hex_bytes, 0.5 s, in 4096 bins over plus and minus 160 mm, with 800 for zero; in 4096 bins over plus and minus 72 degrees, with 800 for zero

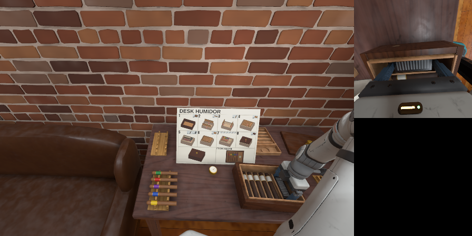R 475 666 322, 0 100 0, -7 0 -100, 103. Base. Camera 707, 0 64 77, 100 0 0

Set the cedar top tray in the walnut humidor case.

7FD7FE50C80080080010A800800800
